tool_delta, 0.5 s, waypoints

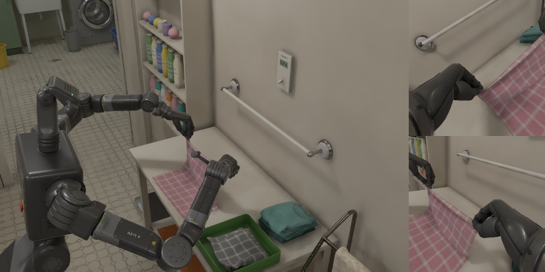R 37 940 1332, -19 85 50, 59 -31 75, 0, tips 16 49 121, 20 56 126, 4 54 126, -13 49 122, -27 50 110. L -97 940 1608, 28 94 -18, -95 25 -16, 0, tips 10 -44 124, 22 -48 125, 1 -54 128, -13 -46 122, -27 -49 109. Base. Camera 1841, -1 50 86, 100 2 0

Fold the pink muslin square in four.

R465534521507503506500t502519490i499483493m500492495r500501500l500501500 L479461530491502496500t509470484i497517492m503514492l500500500 B500500500
